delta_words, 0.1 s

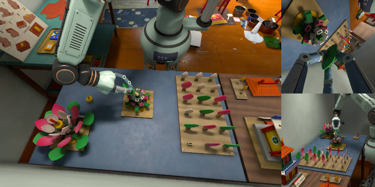R -57 488 311, 75 65 13, 63 -76 16, 0, tips 0 -11 146, 6 4 147, -5 3 147. Base. Camera 652, -1 86 51, 100 1 0

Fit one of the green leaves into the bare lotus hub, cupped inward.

R left 24 down 11 away 21 tipaway 3 cw 7 tipright 5 close 1t500509496i489494493m511494493 B500500500
